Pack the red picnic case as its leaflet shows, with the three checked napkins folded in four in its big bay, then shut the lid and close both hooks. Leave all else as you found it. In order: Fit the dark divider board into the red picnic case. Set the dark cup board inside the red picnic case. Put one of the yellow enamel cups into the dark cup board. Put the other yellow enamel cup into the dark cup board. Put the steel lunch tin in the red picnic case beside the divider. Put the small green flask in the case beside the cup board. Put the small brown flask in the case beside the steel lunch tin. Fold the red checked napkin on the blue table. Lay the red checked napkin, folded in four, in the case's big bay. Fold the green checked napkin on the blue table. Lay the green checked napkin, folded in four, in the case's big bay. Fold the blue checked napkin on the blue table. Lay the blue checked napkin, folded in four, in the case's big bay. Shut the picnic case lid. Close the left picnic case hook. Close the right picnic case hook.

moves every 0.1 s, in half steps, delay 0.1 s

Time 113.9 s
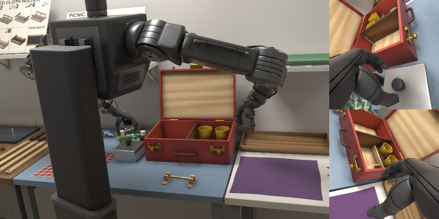C517 R568624575500600500459500591066t513500604i520579605m505578606r492534555l482533550e564552488 L448640626500600500402500479052t512493604i520428605m505428605r492466555l482468550e360560626

hold
hold
hold
L498504499t500499500i500501500m500501500
L498508499t500494500i500503500m500503499
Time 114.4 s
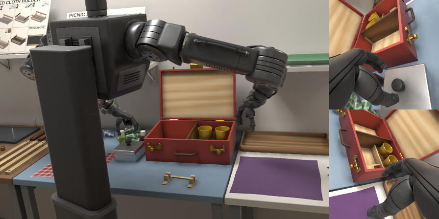C517 R568624575500600500459500591066t513500604i520579605m505578606r492534555l482533550e564552488 L448640626500600500402500479052t512493604i520429605m505428605r492466555l482468550e360560626

L498516499t500498500m500502500
L499524498t500497500
L498534501t501492500i500505500m500504500r500500499l500499499
L498538501t500498500i500501500m500501500r500501500l500499500
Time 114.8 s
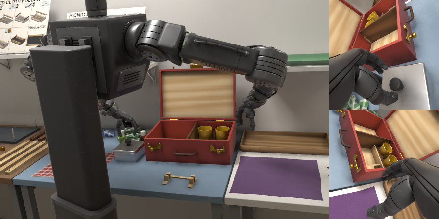C517 R568624575500600500459500591066t513500604i520579605m505578606r492534555l482533550e564552488 L448644626500600500402500479044t513488604i520432605m505431605r492466555l482467550e361562625

L498540499t500501500m500501500l500500501
L499536498
L498528499
L499520498
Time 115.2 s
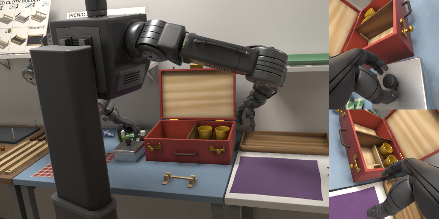C517 R568624575500600500459500591066t513500604i520579605m505578606r492534555l482533550e564552488 L448649626500600500402500479044t513488604i520432605m505432605r492467556l482467550e362566624

hold
hold
hold
hold
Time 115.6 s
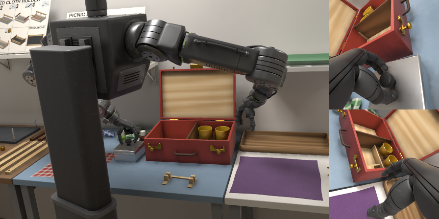C517 R568624575500600500459500591066t513500604i520579605m505578606r492534555l482533550e564552488 L448651626500600500402500479044t513489604i520432605m505432605r492467556l482467550e362566624

Lt500497500i500503500m500503500
Lt500492500i500508500m500508500
Lt500488500i500512500m500512500
Lt500489500i500512500m500512500
Lt500490500i500510500m500511500
Lt500496499i500501499m500501499l501500499
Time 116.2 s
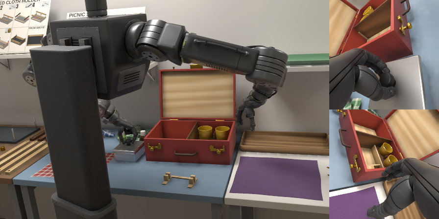C517 R568624575500600500459500591066t513500604i520579605m505578606r492534555l482533550e564552488 L448651626500600500402500479023t513479605i520444606m505444606r492467556l482467550e363566624

Lt502485495i499505498m500505497r500500498l501500498
Lt503474490i498510496m500509494
Lt503473489i498512496m500511495r500500497l501500498
Lt503472489i498516495m499515494l501500498
Lt503473489r500500498
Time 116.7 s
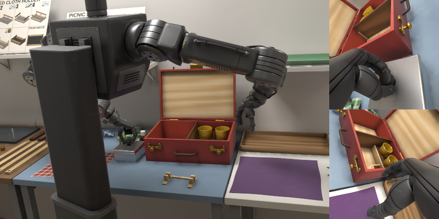C517 R568624575500600500459500591066t513500604i520579605m505578606r492534555l482533550e564552488 L448651626500600500402500479020t513477604i521444605m504445605r492467552l483467547e362567624

Lr500500498l500500498
Lm500513495r500500498l500500498
hold
Li497515495r500500498l500500498
hold
L498496499
L498490499
L498482499r500499499l500499499
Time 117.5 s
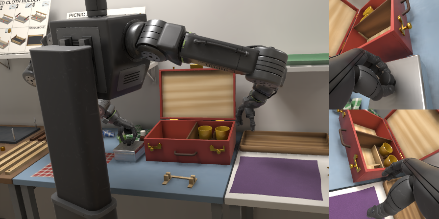C517 R568624575500600500459500591066t513500604i520579605m505578606r492534555l482533550e564552488 L448651626500600500402500479020t513477604i521444605m504445605r492467549l482467544e362566624

L499470498
L499460498
L499454498
L499454498m501513494r499499499l500499500
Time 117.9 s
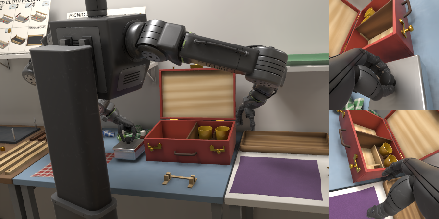C517 R568624575500600500459500591066t513500604i520579605m505578606r492534555l482533550e564552488 L448646626500600500402500479020t513477604i520444605m504445605r492466548l482466543e361563625

L499454498
L498464499
L498472499
Li497516494r500499499
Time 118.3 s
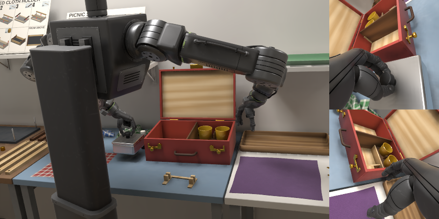C517 R568624575500600500459500591066t513500604i520579605m505578606r492534555l482533550e564552488 L448641626500600500402500479020t513477604i521444605m505445605r491465547l482465543e360560626

L499490498
hold
hold
L499488498
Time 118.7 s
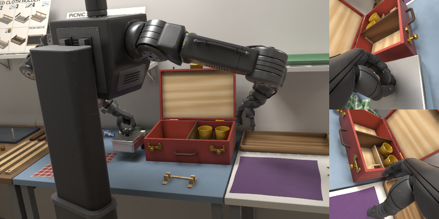C517 R568624575500600500459500591066t513500604i520579605m505578606r492534555l482533550e564552488 L448640626500600500402500479020t513477604i520444605m505445605r491465547l482465543e360559626

L499476498
L500454500
L502434499
L506412498
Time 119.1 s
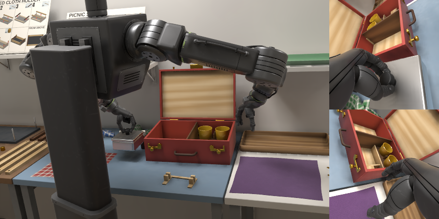C517 R568624575500600500459500591066t513500604i520579605m505578606r492534555l482533550e564552488 L448636626500600500402500479020t513477604i520444605m505445605r491465547l482465543e359556627

L514400498
L534404495
L557418490500498500500
L582444483
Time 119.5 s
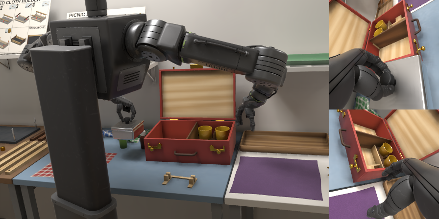C517 R568624575500600500459500591066t513500604i520579605m505578606r492534555l482533550e564552488 L451622626500600500402500479020t513477604i520444605m505445605r491465547l482465543e359552629

L598466479500498500500e578582526
L608484478500498500500
L610492477
L612496477500498500500
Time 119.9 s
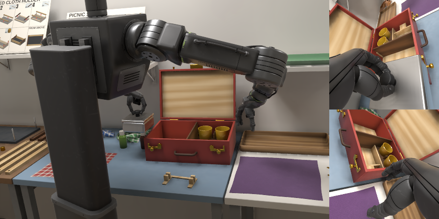C517 R568624575500600500459500591066t513500604i520579605m505578606r492534555l482533550e564552488 L466617623500600500402500478020t513477604i520444605m505445605r491465547l482465543e372566632

L612496477499496498500
L612496477
L612496477
L612496477502498499500
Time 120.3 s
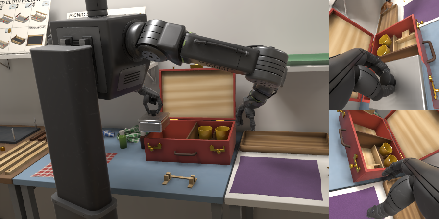C517 R568624575500600500459500591066t513500604i520579605m505578606r492534555l482533550e564552488 L486617620500600499403500476020t513477604i520444605m505445605r491465547l482465543e390577633

R498498499 L612494477502498499500
L612494477
L609494475499496498500
L610494477
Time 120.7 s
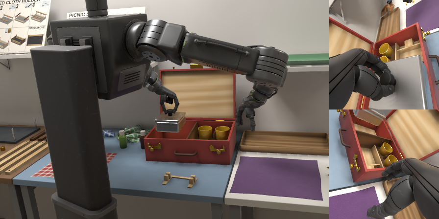C517 R568624575500600500459500591066t513500604i520579605m505578606r492534555l482533550e564552488 L501617617499600500403499475020t513477604i520444605m505445605r491465547l482465543e409584631

L610496477e615508480
L610496477501498498500e614500478
L606500478502498499500
L592512480
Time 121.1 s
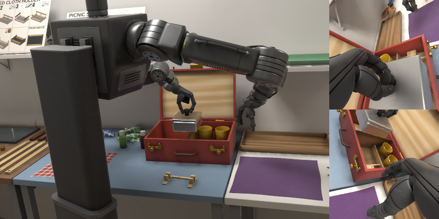C517 R568624575500600500459500591066t513500604i520579605m505578606r492534555l482533550e564552488 L519617613499600500403499474020t513477604i520444605m505445605r491465547l482465543e426585628

L570524484
L542532488499498498500
L519530495
L504520499
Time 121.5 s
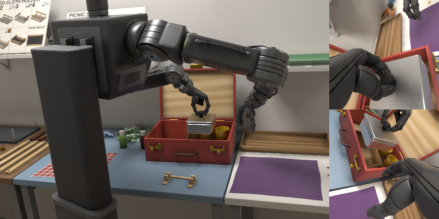C517 R568624574500600500459500591066t513500604i520579605m505578606r492534555l482533550e564552488 L530621611499600500404499473020t513477604i520444605m505445605r491465547l482465543e435585624

hold
hold
L498498499
hold
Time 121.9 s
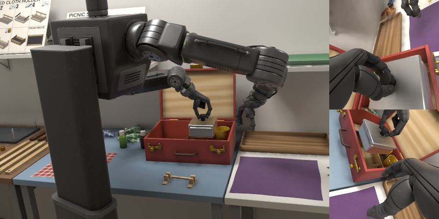C517 R568624575500600500459500591066t513500604i520579605m505578606r492534555l482533550e564552488 L531624611500600500404500473020t513477604i520444605m505445605r491465547l482465543e435586623

hold
hold
hold
hold
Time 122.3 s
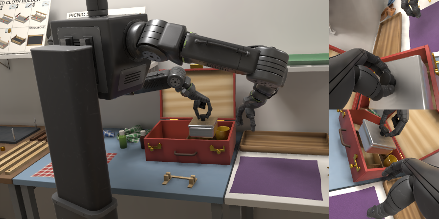C517 R568624575500600500459500591066t513500604i520579605m505578606r492534555l482533550e564552488 L531624611500600500404500473020t513477604i520444605m505445605r491465547l482465543e435586623

L494494500
hold
hold
hold
hold
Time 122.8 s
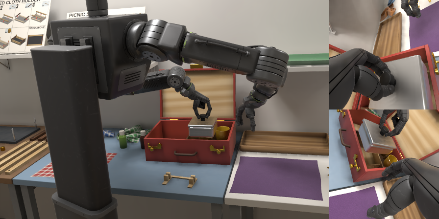C517 R568624575500600500459500591066t513500604i520579605m505578606r492534555l482533550e564552488 L530623611500600500404500473020t513477604i520444605m505445605r491465547l482465543e434586623

L498500501
L498504501
L498512499
L496518499
L496526499
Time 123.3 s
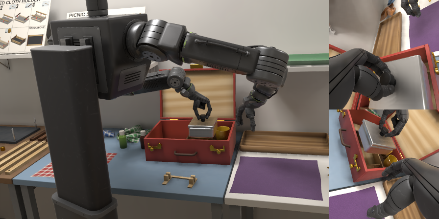C517 R568624575500600500459500591066t513500604i520579605m505578606r492534555l482533550e564552488 L530625611500600500404500473020t513477604i520444605m505445605r491465547l482465543e434586623

L496532499
L498536501
L498536501
L498534499
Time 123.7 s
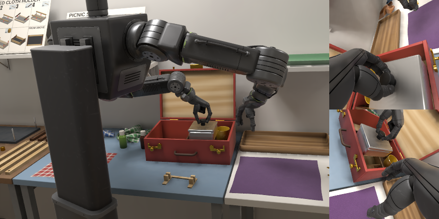C517 R568624575500600500459500591066t513500604i520579605m505578606r492534555l482533550e564552488 L530631611500600500404500473020t513477604i520444605m505445605r491465547l482465543e434588621

L496532499
L498528499
L496522501
L498514501
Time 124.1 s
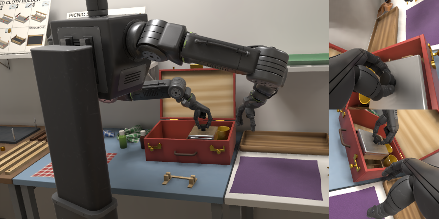C517 R568624575500600500459500591066t513500604i520579605m505578606r492534555l482533550e564552488 L530636611500600500404500473020t513477604i520444605m505445605r491465547l482465543e433589619

L498508501
L498504499
hold
hold
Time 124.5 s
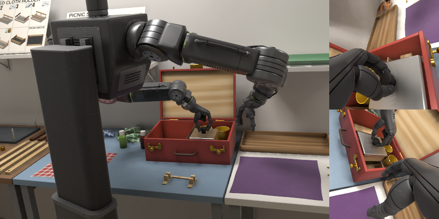C517 R568624575500600500459500591066t513500604i520579605m505578606r492534555l482533550e564552488 L531638611500600500404500473020t513477604i520444605m505445605r491465547l482465543e434590619

hold
L498498499
L498500499
L498506499
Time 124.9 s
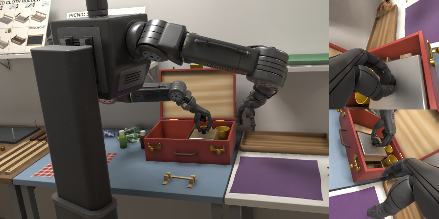C517 R568624575500600500459500591066t513500604i520579605m505578606r492534555l482533550e564552488 L531638611500600500404500473020t513477604i520444605m505445605r491465547l482465543e434590619

L499514496
L499520496
L498524499
L498526499
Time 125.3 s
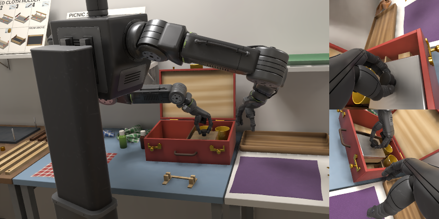C517 R568624575500600500459500591066t513500604i520579605m505578606r492534555l482533550e564552488 L531641610500600500404500473020t513477604i520444605m505445605r491465547l482465543e434591618

L498528499
L498528499
L498526499e505500496
L496522499
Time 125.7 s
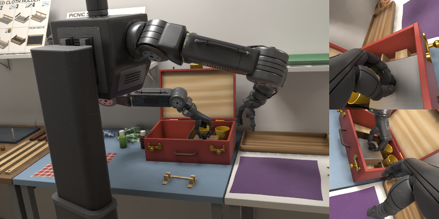C517 R568624575500600500459500591066t513500604i520579605m505578606r492534555l482533550e564552488 L531646610500600500404500473020t513477604i520444605m505445605r491465547l482465543e434592616

L496516499
L496510501
hold
L498502499
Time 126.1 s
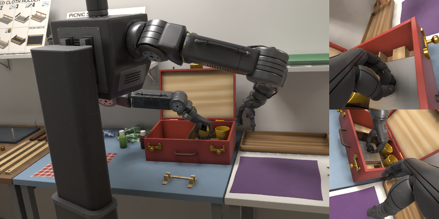C517 R568624575500600500459500591066t513500604i520579605m505578606r492534555l482533550e564552488 L531649611500600500404500473020t513477604i520444605m505445605r491465547l482465543e434592616

L498500499
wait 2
L498502501t502478492i498513496r500499500
Lt501486497i499502501m499515490
Lt500503502i498486503m499517480r500500501l500500501
Lt500521502i493471500m499518466r500502505l500500502
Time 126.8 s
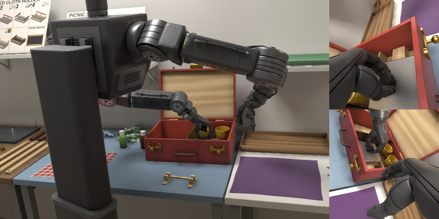C517 R568624574500600500459500591066t513500604i520579605m505578606r492534555l482533550e564552488 L531649611500600500404500473022t513480605i520441607m504449601r491464547l482465543e435592616

Lt499527499i494471497m501514465r500502507l500501503
Lt500523497i496477496m501512468l500501504
Lt500517496i497485496m501512468r500500504
Lt500512497i497489496m501507473
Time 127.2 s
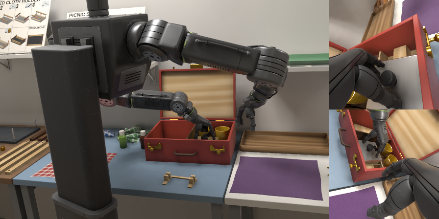C517 R568624575500600500459500591066t513500604i520579605m505578606r492534555l482533550e564552488 L531649611500600499404500473056t513506604i514413605m505463567r492466554l481466548e434592616

Lt500505499i498497499m500501494l500500501
Li500501500m500501500
L499494502t500488502i500507502l501501502
L498484501t500487502i500511502m500500501
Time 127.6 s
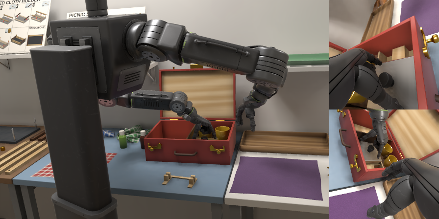C517 R568624575500600500459500591066t513500604i520579605m505578606r492534555l482533550e564552488 L531649611500600500404500473058t513509604i513412604m505464562r492466555l481467549e435592616

L496464499t500488501i500515501
L496438499t500489500i500514501
L490416501t500490500i500511500
L481398507499498498500t500496500i500504500
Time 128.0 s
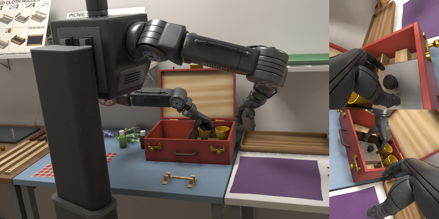C517 R568624574500600500459500591066t513500604i520579605m505578606r492534555l482533550e564552488 L531642611500600500404500472034t513493605i513429606m505464562r492466555l482467550e434590618

L457404518498494499500t501486499i501514499m500500498r500500498l500500498
L426430531495488497500t500498500i500501500m501500500r500501500l501500500
L399458541493484498500t501492499i501509499r500500499l500500499e405492539
L383480548493482496500t500504500i500495500m500500501r500500501l500500501
